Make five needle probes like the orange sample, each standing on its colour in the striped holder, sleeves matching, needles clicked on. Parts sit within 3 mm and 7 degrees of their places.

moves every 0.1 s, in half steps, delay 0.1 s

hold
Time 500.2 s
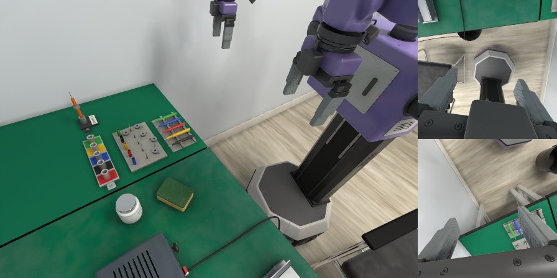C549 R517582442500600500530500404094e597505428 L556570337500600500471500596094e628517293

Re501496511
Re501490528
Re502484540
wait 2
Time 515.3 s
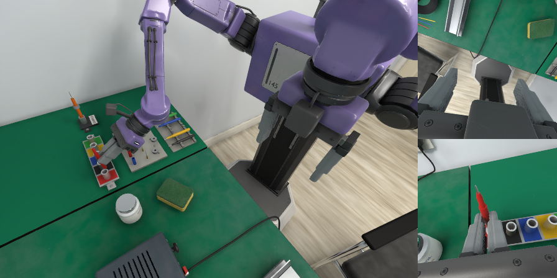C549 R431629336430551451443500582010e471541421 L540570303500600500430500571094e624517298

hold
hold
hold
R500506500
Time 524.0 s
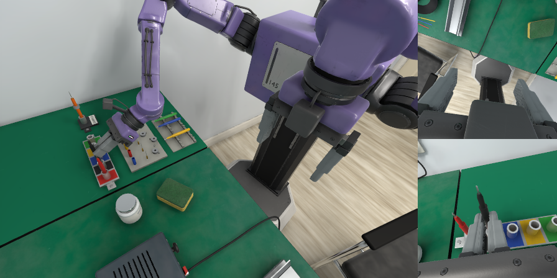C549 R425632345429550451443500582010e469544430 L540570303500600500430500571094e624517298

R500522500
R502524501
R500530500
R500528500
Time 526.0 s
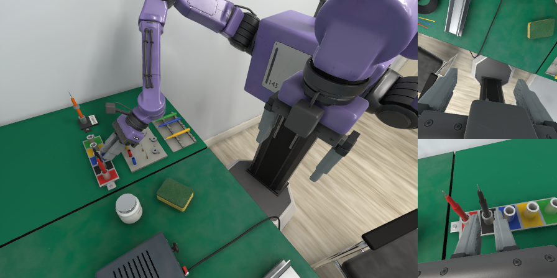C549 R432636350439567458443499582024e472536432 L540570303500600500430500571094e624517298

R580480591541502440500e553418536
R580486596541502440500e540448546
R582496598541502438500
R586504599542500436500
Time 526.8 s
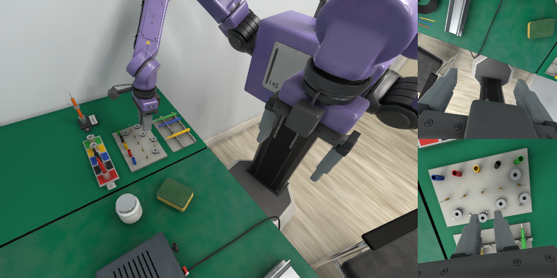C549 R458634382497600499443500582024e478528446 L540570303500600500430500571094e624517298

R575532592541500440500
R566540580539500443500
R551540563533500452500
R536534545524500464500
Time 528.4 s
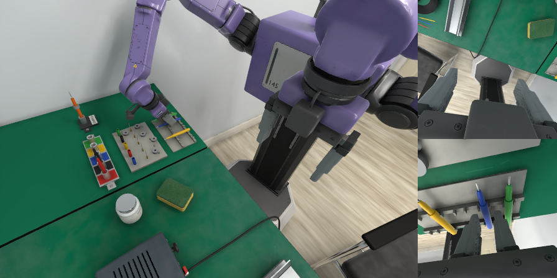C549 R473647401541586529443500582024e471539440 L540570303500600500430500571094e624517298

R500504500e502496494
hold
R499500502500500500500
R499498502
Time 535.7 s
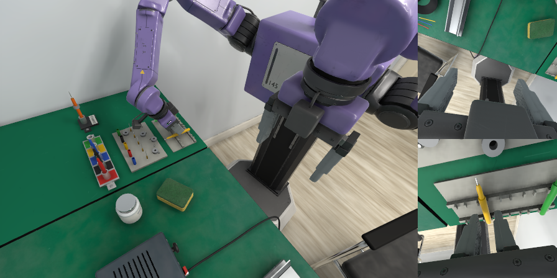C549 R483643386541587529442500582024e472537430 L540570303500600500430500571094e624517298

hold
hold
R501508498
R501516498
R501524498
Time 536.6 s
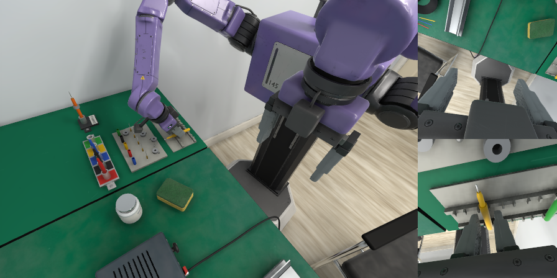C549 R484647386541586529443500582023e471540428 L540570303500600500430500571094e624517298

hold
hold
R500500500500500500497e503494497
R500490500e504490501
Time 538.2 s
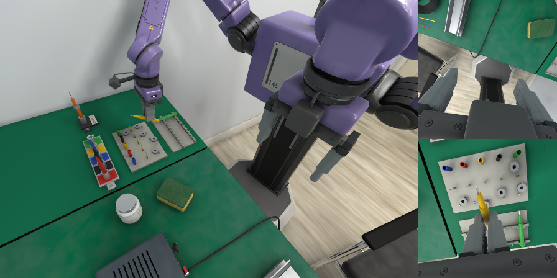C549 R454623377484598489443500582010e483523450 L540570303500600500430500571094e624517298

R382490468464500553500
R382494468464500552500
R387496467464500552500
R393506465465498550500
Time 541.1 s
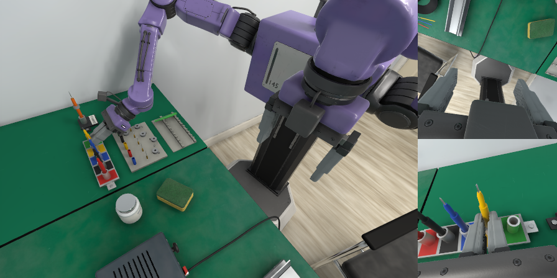C549 R413638362429550451443500582010e467555450 L540570303500600500430500571094e624517298

hold
hold
hold
R500500500500500500514
hold
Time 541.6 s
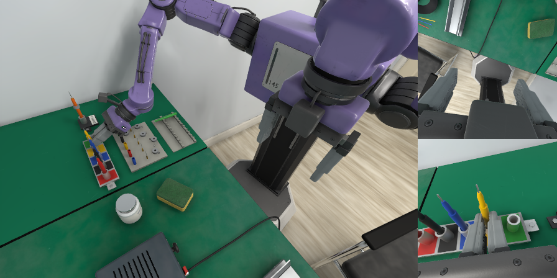C549 R413639362429550451443500582010e467556450 L540570303500600500430500571094e624517298

hold
hold
R502498501501500498500
R510492508504500493500
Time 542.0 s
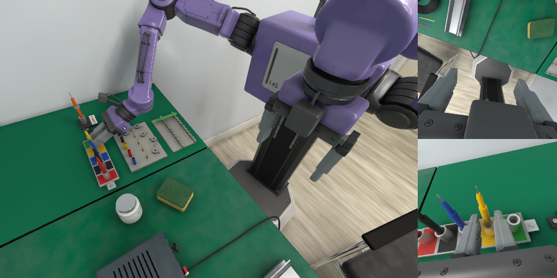C549 R413639362429550451443500582024e467556450 L540570303500600500430500571094e624517298

R522486516511500485500
R545476531520500471500
R564468544530500459500e538390500
R575470554533500452500e552364475
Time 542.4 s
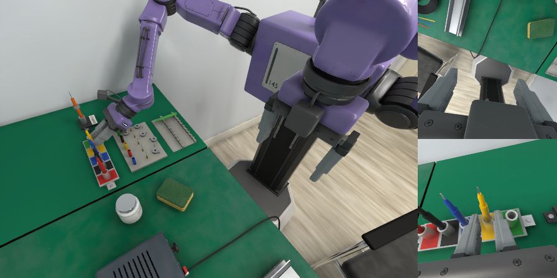C549 R417637365434560454443500582024e470547452 L540570303500600500430500571094e624517298

R574474558534500452500e565350443
R569480560532502454500e573360423
R561484558531504457500e568390434
R558488555528504461500e548432467
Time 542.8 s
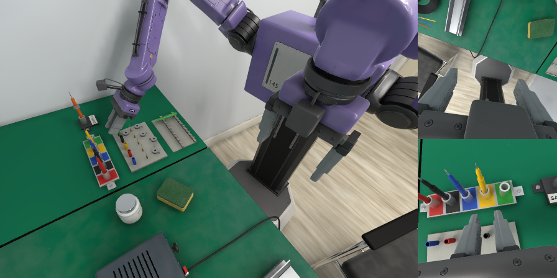C549 R429633374454582467442500582024e480525443 L540570303500600500429500571094e624517298

R560494553528502459500
R573502561533500452500
R588508571538498443500
R597512576541498438500
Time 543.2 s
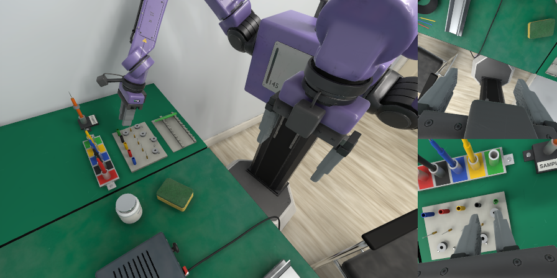C549 R439632384474595483444499583024e483523447 L540570303500600500430500571094e624517298

R601514579542498436500
R601518579542500436500
R599524578541500438500
R588534571541500440500e471528461
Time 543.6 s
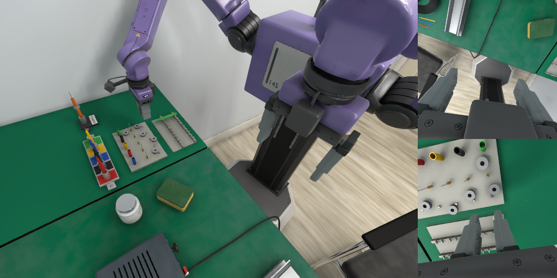C549 R455635396508600505443500582024e480526449 L540570303500600500430500571094e624517298

R574540562539500443500
R556538548532500454500
R540530532523500468500
R524520518513500481500
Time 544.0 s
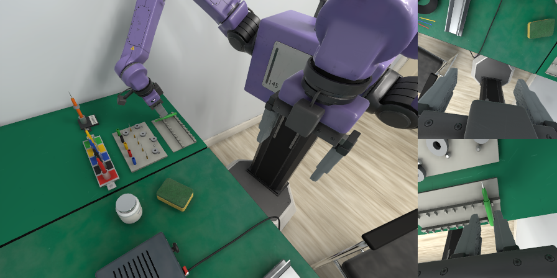C549 R467641406536590525443500582024e475532442 L540570303500600500430500571094e624517298

hold
hold
hold
hold
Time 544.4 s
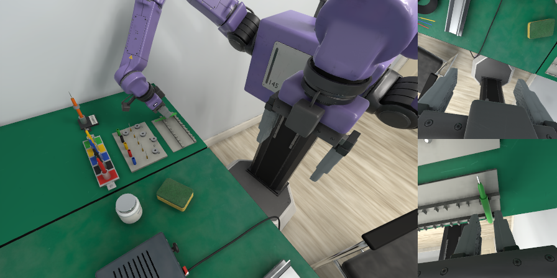C549 R469643408541586528443500582024e474533441 L540570303500600500430500571094e624517298

R499506502
R499514504500498500500
R499522504
R497526501
R500520500
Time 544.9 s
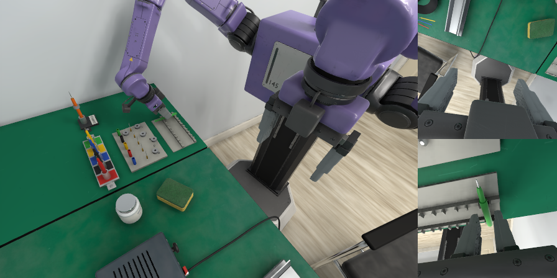C549 R469645408541586529443500582024e473534440 L540570303500600500430500571094e624517298

R500512500500500500484
R500504500
hold
hold
hold
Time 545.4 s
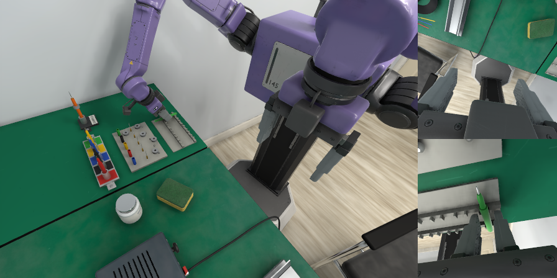C549 R468647408541586529443500582024e472536439 L540570303500600500430500571094e624517298

hold
hold
hold
R500498500
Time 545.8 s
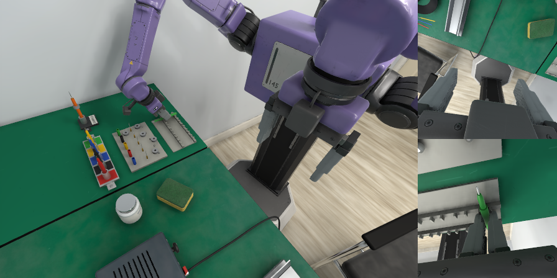C549 R468647408541586529443500582010e472536439 L540570303500600500430500571094e624517298

R500488500500500500497
R500474500499500502500
R498448499494500511500
R493424496487500521500
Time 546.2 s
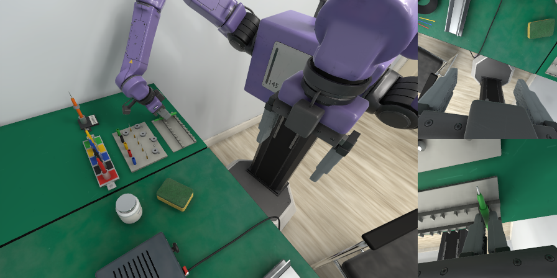C549 R468645408541587528443500582010e474533441 L540570303500600500430500571094e624517298

R481404487476500534500e567426572
R467398479469500545500e580426578
R442416464465500550500
R419440451464500552500
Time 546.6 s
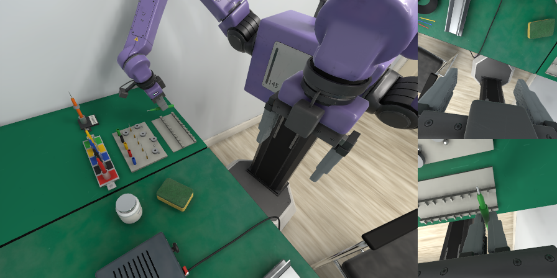C549 R465630406523596516443500582010e486522453 L540570303500600500430500571094e624517298

R403464441465500550500
R396478439465500550500
R394486438464500552500
R396488439464500552500
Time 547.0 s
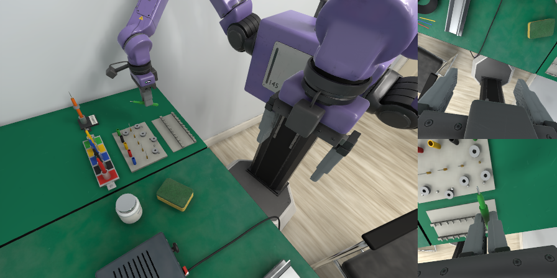C549 R452624398498600499443500582010e488521457 L540570303500600500430500571094e624517298

R396490439464500553500e499494479
R398490439464500552500
R407492444467500548500
R417494450469500543500e489494450
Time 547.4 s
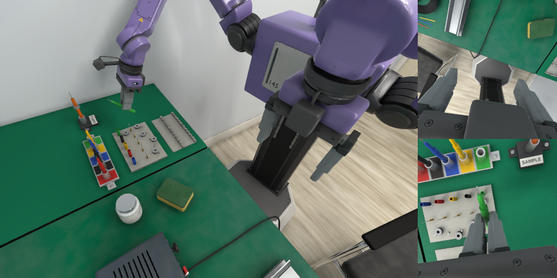C549 R432622387466591477443499582010e488520453 L540570303500600500430500571094e624517298

R429502454472498539500e473520481
R435510454473498538500
R433516453472498539500
R431524454470500541500
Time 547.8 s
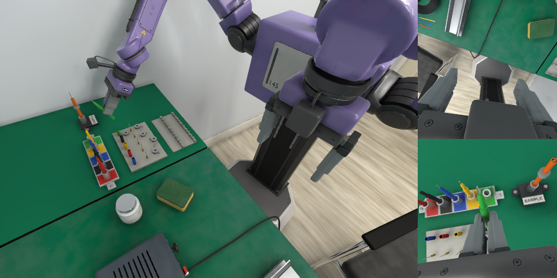C549 R421623379448578464443499582010e481527453 L540570303500600500430500571094e624517298

R427534453467500544500
R435536462470502541500
R449532477477502532500
R466520489484502522500
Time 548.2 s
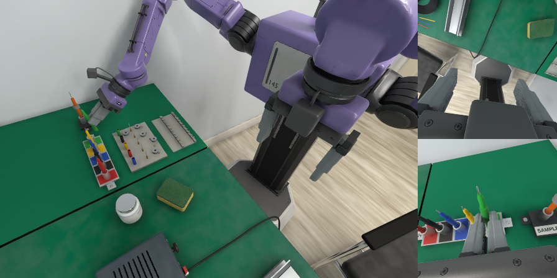C549 R410628371433557453442500582010e472550462 L540570303500600500429500571094e624517298

hold
hold
hold
hold
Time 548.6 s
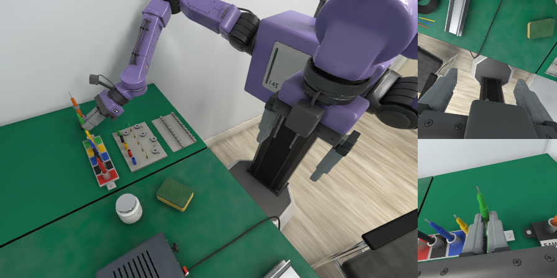C549 R407630370429550450443500582010e471555462 L540570303500600500430500571094e624517298

hold
R499506502
R499512502
R500516500
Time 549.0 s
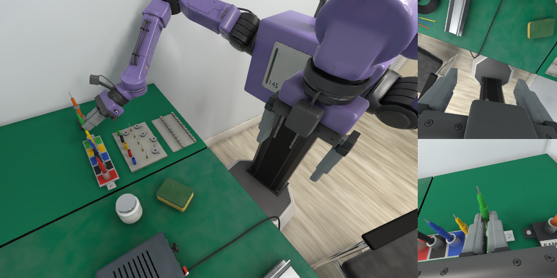C549 R407630371429550450443500582010e471555463 L540570303500600500430500571094e624517298

R500518500
R502520501
R502522501
R502526501
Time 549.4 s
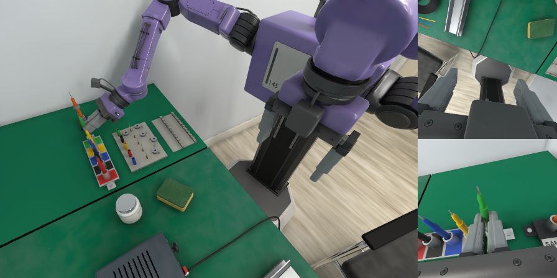C549 R407634371429550451443500582010e470557461 L540570303500600500430500571094e624517298

R500528500
R500528500
R500524500
R500516500
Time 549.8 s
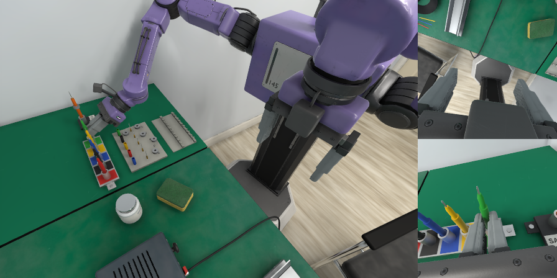C549 R407638371429550450443500582010e469558460 L540570303500600500430500571094e624517298

hold
hold
hold
hold
R500500500500500500514
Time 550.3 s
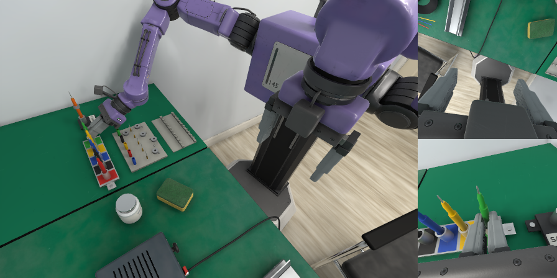C549 R407639371429550450443500582010e469559459 L540570303500600500430500571094e624517298

hold
hold
hold
R505496504503500497500
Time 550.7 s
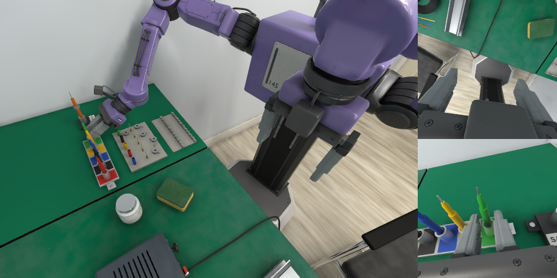C549 R407639371429550450443500582024e469559459 L540570303500600500430500571094e624517298

R514492509507500492500
R531482521513500481500
R554470534521500469500
R566466543528500461504
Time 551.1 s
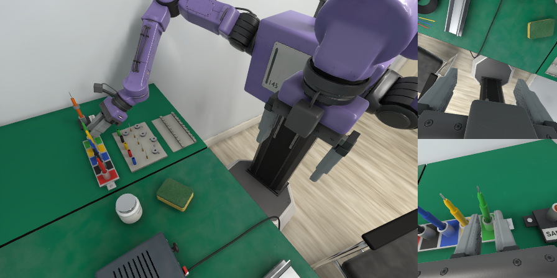C549 R411637373434559454443500582024e471554461 L540570303500600500430500571094e624517298

R572470544532500454500e543346445
R567478545534500452500e556326392
R559484544531502457500e564340369
R555488543526504464500e564374380
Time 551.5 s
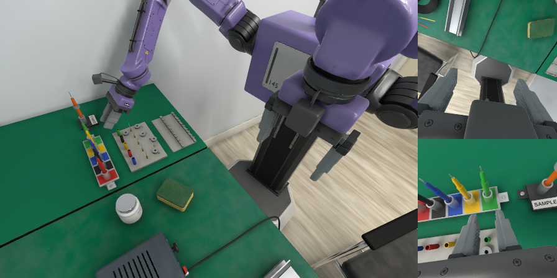C549 R421634379450579464442500581028e476536455 L540570303500600500429500571094e624517298

R554492541523504469500e551422428
R560504543526504466500e522474490
R571522546531502455500e493514534
R572544542536500447500
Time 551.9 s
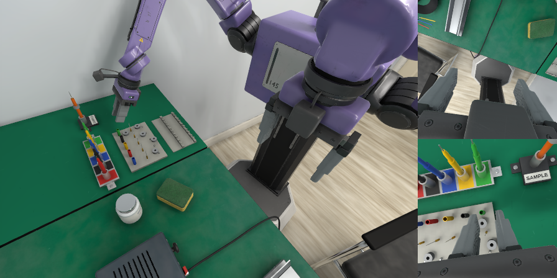C549 R431633387467592479444499583028e484521444 L540570303500600500430500571094e624517298

R561564532538498443500
R543566522531498449500
R527556513523500461500
R517536507514500475500
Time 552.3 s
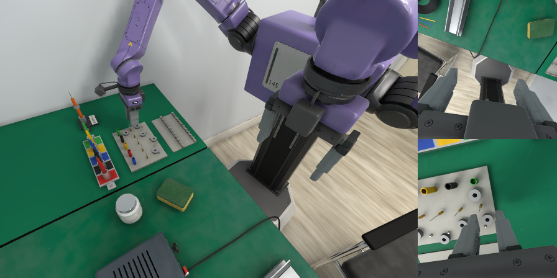C549 R440643392495600497443500582028e476530444 L540570303500600500430500571094e624517298

R509518505
hold
hold
hold
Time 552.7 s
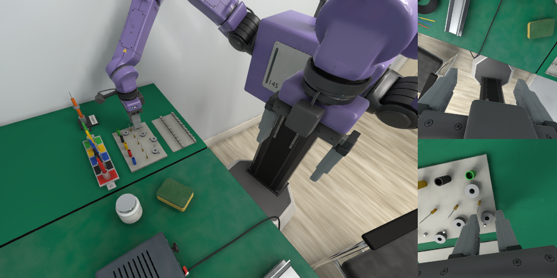C549 R441645392500600500443500582028e475533443 L540570303500600500430500571094e624517298

R504506501500508500500
R508512502500516500500
R509520505500516500500
R507522504499512502500
R504518501
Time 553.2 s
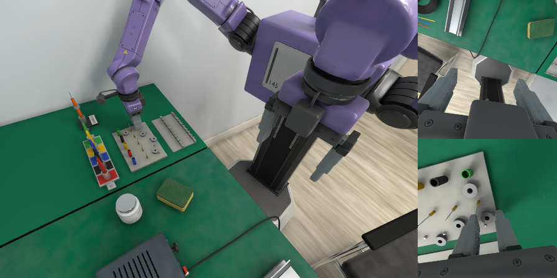C549 R442648393500600500449500586028e474533442 L540570303500600500430500571094e624517298

hold
R500502500500500500500
R500500500500500500488
hold
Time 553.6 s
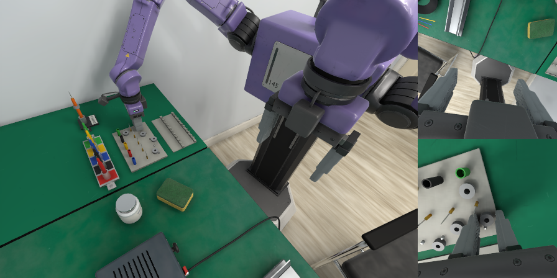C549 R442649393500600500450500587028e474534441 L540570303500600500430500571094e624517298

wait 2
R500498500
R500486500
R500468500
R502442501
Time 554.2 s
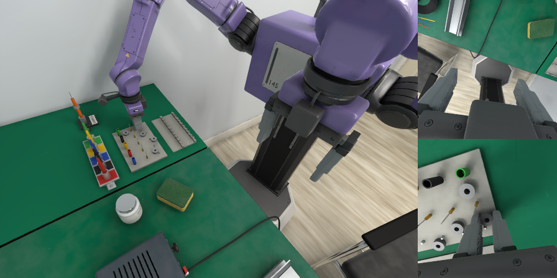C549 R442648393500600500450500587020e474533442 L540570303500600500430500571094e624517298

R499418497500498500500
R486398491500496500500
R470388482501494498500
R440398464501494498500
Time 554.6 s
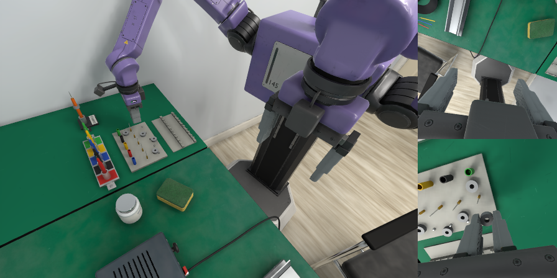C549 R441637393499600499450500586020e478528446 L540570303500600500430500571094e624517298

R416416448501494498500
R398436433502494501500
R387450428500494500500
R386468425499494502500e470546400
